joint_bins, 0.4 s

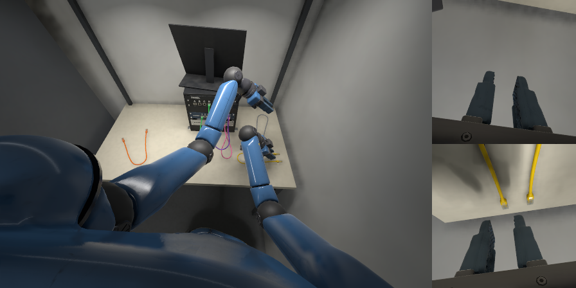R joints -28 28 80 -44 -109 84, 584 -115 78, 22 -63 -74, 94 33 0, 27. L joints -8 47 76 48 -96 -51, 690 -35 276, 17 -77 -62, 97 23 -1, 26. Torso joints 665. Base. Camera 100 23 742, 56 19 -81, 32 -95 0

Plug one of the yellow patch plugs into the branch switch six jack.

131 125 117 118 143 131 59 128 128 128 128 128 128 70 128 128 128 128
